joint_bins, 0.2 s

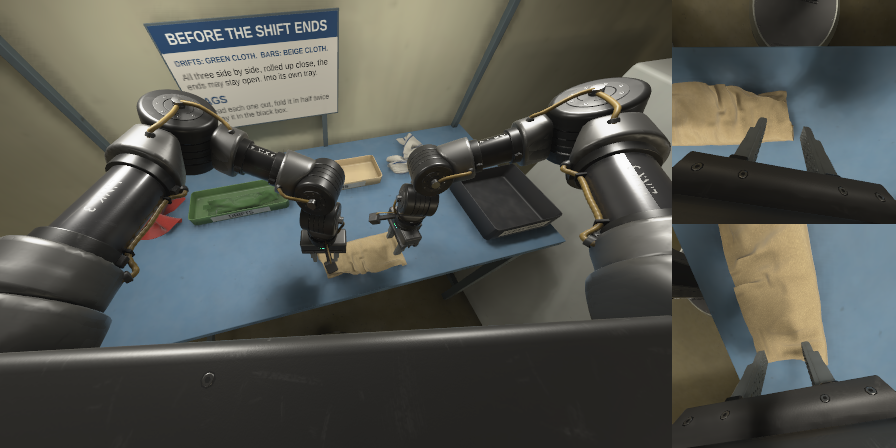R joints 90 28 -120 115 -60 -12 73, 428 -196 61, -1 4 -100, 98 19 0, 48. L joints 87 -1 -111 108 -71 -9 16, 387 13 76, 0 0 -100, 4 100 0, 47. Torso joints 835. Base. Head -3 57. Camera 120 -4 667, 54 -3 -84, -5 -100 0

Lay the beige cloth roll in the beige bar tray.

129 128 129 125 129 131 125 111 134 129 124 129 134 132 153 110 127 128 128 128 128 128
